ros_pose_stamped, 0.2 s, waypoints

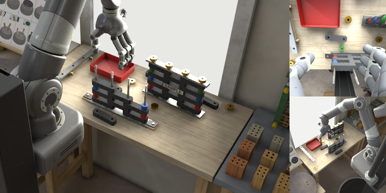R 565 133 1022, -1 -1 -100, 3 -100 1, 114, tips 0 -70 176, 30 68 178, 0 68 178, -30 68 178. Base. Camera -554 -716 1975, 66 40 -63, 56 -83 6
pose: {position: {x: 0.5648, y: 0.1331, z: 1.0220}, orientation: {x: 1.000, y: 0.017, z: -0.004, w: 0.003}}
gripper: {position: 0.1140}
thumb: {thumb_x: 0.0000, thumb_y: -0.0696, thumb_z: 0.1762}
index: {index_x: 0.0303, index_y: 0.0680, index_z: 0.1784}
middle: {middle_x: 0.0000, middle_y: 0.0676, middle_z: 0.1781}
ring: {ring_x: -0.0303, ring_y: 0.0682, ring_z: 0.1779}
base: {forward: 0.0000, left: 0.0000, turn_left: 0.000}

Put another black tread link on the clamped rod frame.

pose: {position: {x: 0.5782, y: 0.1385, z: 0.9867}, orientation: {x: 1.000, y: -0.007, z: 0.000, w: 0.003}}
gripper: {position: 0.1149}
thumb: {thumb_x: 0.0000, thumb_y: -0.0701, thumb_z: 0.1761}
index: {index_x: 0.0303, index_y: 0.0684, index_z: 0.1783}
middle: {middle_x: 0.0000, middle_y: 0.0683, middle_z: 0.1787}
ring: {ring_x: -0.0303, ring_y: 0.0683, ring_z: 0.1785}
